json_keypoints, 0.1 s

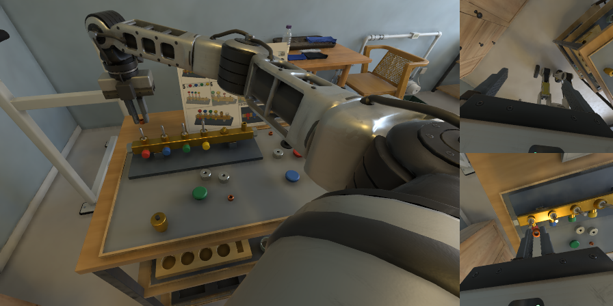R 588 -225 970, -1 0 -100, -58 -81 0, 15. L 364 276 1073, 0 0 -100, 0 -100 0, 110. Base. Head -47 43. Camera 97 -60 1270, 50 -53 -69, -73 -69 0
{"right": {"points": [588.4, -224.9, 1090.1, 597.9, -210.7, 970.1, 577.5, -239.2, 970.2]}, "left": {"points": [364.4, 275.6, 1192.8, 364.5, 210.6, 1072.8, 364.4, 340.6, 1072.8]}, "base": [0.0, 0.0, 0.000], "head": [-0.814, 0.756]}

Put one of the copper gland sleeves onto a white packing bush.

{"right": {"points": [599.3, -216.2, 1085.1, 607.7, -202.9, 965.1, 589.4, -229.3, 965.2]}, "left": {"points": [364.2, 275.3, 1193.0, 364.3, 210.2, 1073.0, 364.2, 340.2, 1072.9]}}
